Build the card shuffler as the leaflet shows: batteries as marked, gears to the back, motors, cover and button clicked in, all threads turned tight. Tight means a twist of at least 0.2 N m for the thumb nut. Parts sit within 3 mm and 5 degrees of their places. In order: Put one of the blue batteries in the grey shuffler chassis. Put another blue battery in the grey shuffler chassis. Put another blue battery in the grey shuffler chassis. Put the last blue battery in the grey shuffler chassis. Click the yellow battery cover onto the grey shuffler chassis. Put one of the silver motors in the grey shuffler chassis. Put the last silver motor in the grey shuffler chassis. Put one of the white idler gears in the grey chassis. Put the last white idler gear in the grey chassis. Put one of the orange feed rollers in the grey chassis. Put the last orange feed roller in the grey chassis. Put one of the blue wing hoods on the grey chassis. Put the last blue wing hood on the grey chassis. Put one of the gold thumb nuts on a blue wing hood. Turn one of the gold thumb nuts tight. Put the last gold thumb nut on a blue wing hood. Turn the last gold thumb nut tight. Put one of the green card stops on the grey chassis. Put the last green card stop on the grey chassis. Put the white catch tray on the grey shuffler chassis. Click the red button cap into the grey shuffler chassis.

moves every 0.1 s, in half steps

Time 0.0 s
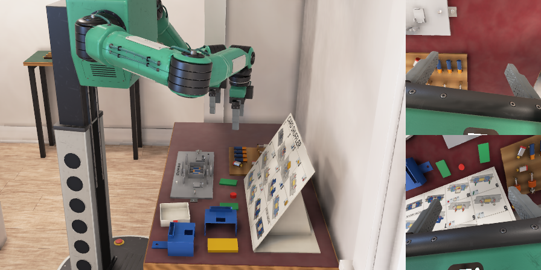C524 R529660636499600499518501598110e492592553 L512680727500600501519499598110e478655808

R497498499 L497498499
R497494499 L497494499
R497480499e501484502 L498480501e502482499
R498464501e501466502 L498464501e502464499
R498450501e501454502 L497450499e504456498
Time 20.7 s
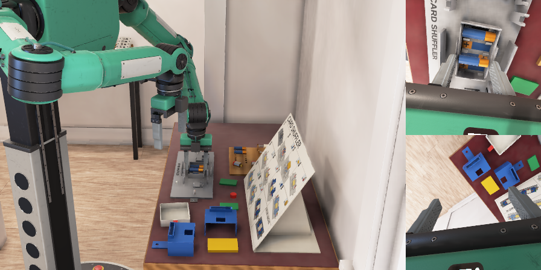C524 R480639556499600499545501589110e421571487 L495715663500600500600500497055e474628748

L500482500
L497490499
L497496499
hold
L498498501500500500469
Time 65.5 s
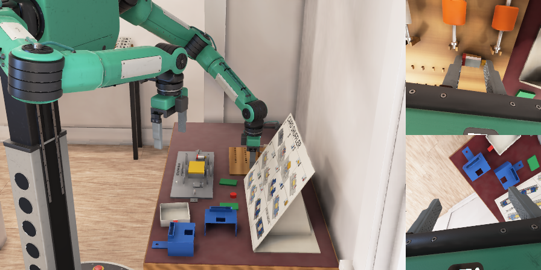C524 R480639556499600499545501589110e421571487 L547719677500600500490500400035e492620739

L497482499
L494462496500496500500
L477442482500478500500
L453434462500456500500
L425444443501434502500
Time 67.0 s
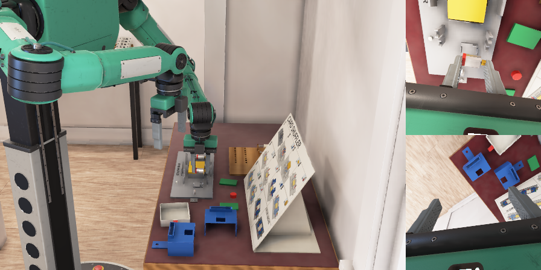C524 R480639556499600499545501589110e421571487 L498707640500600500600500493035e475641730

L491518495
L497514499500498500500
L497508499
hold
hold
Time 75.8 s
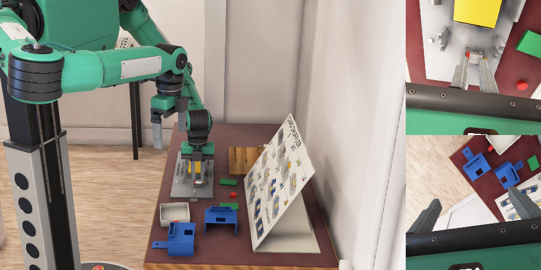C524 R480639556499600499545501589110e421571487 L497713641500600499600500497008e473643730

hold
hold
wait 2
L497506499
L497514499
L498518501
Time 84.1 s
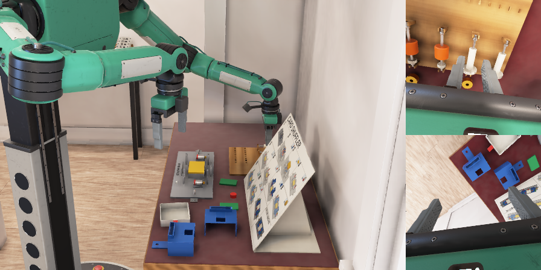C524 R480639557499600499545501589110e421571487 L564706699500600500503500600028e480632738

hold
L496498500
hold
L497500499
L499512498
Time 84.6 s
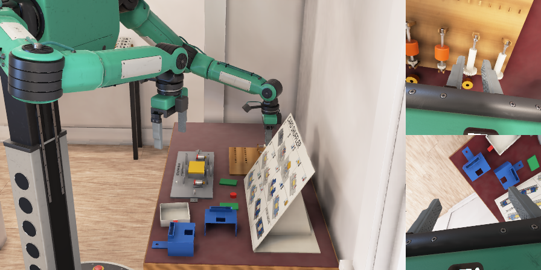C524 R480639557499600499545501589110e421571487 L564706699500600500503500600028e480633738

L498526496
L498532496500498500500
L497532499
L497524499
L497514499
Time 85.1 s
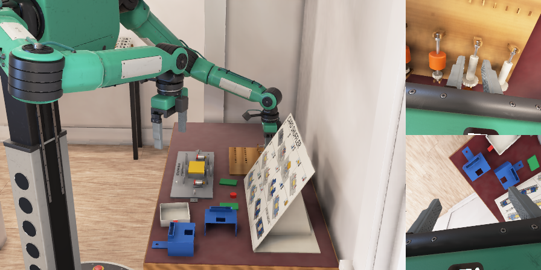C524 R480639557499600499545501589110e421571487 L564714698500600500502500600028e480635734

L497506499
L497504499500500500472
hold
hold
hold
L497494499
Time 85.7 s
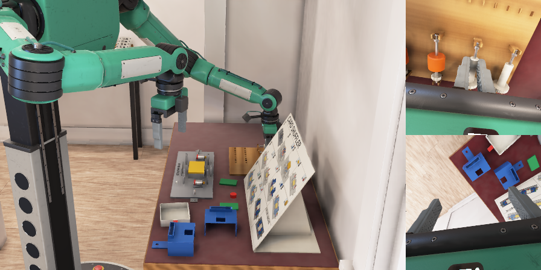C524 R480639557499600499545501589110e421571487 L564716698500600500502500600012e480636733

L497482499
L493466499
L473446492502502499500
L447432488
L417438484502504499500
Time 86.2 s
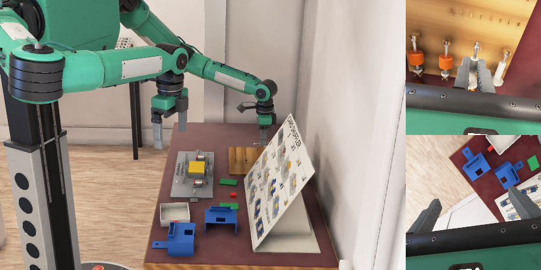C524 R480639556499600499545501589110e421571487 L556704697501600501503499600012e477633740

L394454481502504499500
L381470478502502499500
L381478478500502500500
L381484478
L379490477
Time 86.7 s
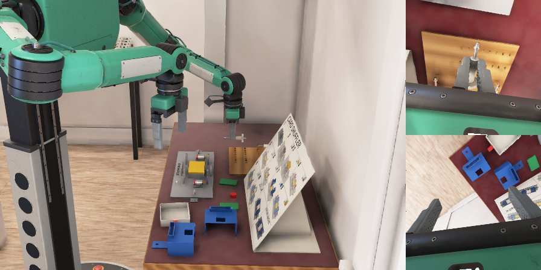C524 R480639556499600499545501589110e421571487 L525697691502600502506498600012e461628756

L379498477
L379504478499498503500
L386516480499496503500
L402526481496496502500
L432534488
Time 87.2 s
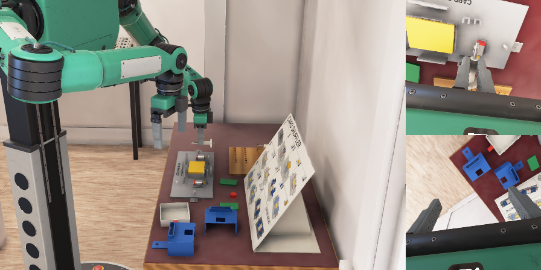C524 R480639556499600499545501589110e421571487 L497702686501600500503500600012e447627762

L463536494499498503500
L484528498
L496518500
L497510499
L497506499
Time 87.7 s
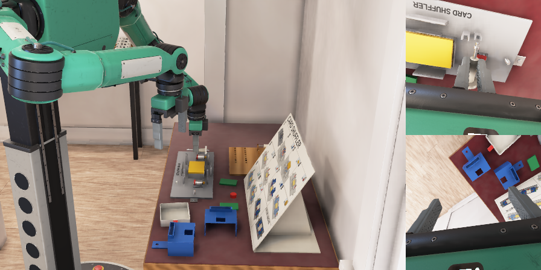C524 R480639556499600499545501589110e421571487 L494708686499600500503500600012e443629761

hold
hold
hold
L498508501501500497500
L496520502
L494524501
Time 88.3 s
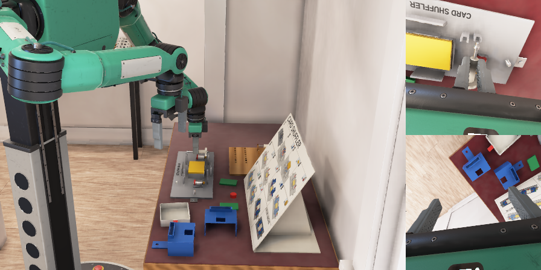C524 R480639556499600499545501589110e421571487 L494710686500600500503500600012e442630760

L496520500
L498516501
L498510501
L497504499
L497502499
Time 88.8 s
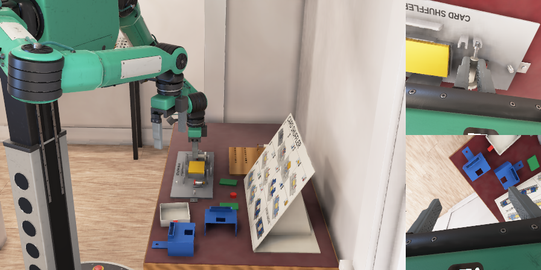C524 R480639556499600499545501589110e421571487 L494714686500600500503500600012e441632759

hold
hold
L498502501499500498510
L498502501499500498507
hold
hold
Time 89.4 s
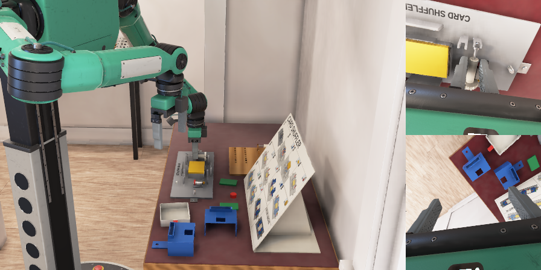C524 R480639556499600499545501589110e421571487 L494715686501600500503500600019e441632759

L497488499
L497474499
L511458504
L534444513
L564446522500500500509
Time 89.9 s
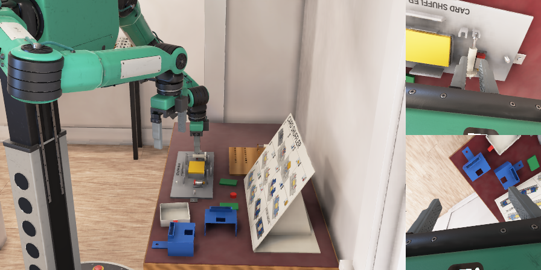C524 R480639556499600499545501589110e421571487 L497707687501600500503500600019e444628761

L591460533
L606476539500502500500
L610486542
L612492543
L611498543
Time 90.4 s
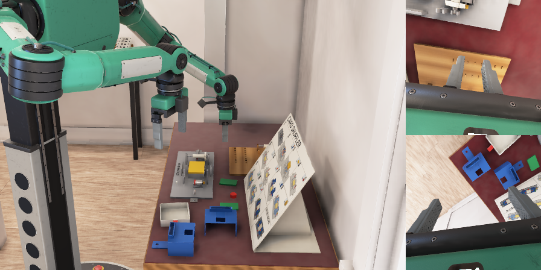C524 R480639557499600499545501589110e421571487 L525701697501600500504500600028e458625760

L607502545
L610504546
L604504544
L598506540500498500500
L582508534
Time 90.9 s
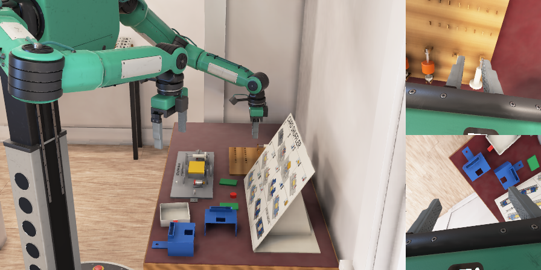C524 R480639557499600499545501589110e421571487 L554703709500600499503501600028e472627750

L556506524502500499500
L533506516
L517504510
L506506504
L500506500
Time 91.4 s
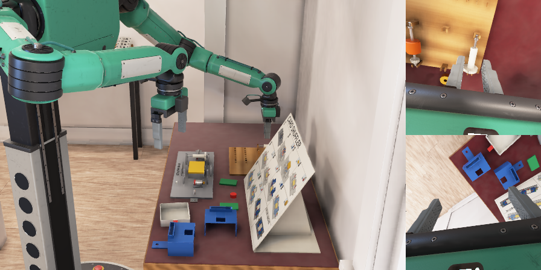C524 R480639557499600499545501589110e421571487 L564705713500600500503500600028e478628744

hold
hold
hold
L497512499500498500500
L497528499
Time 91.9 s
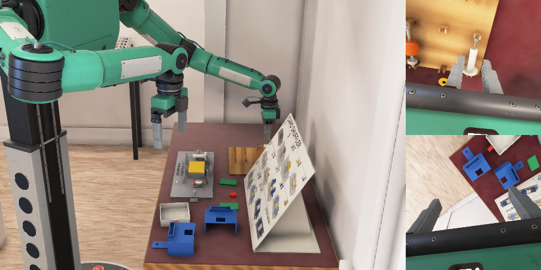C524 R480639557499600499545501589110e421571487 L564708713500600500502500600028e478629743

L497536499500498500500
L498534501
L496526500
L496514500
L497506499
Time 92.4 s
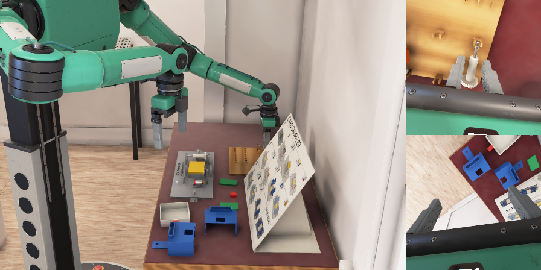C524 R480639557499600499545501589110e421571487 L564715713500600500502500600028e479632740

L497502499500500500472
hold
hold
hold
L497496499
L497482499
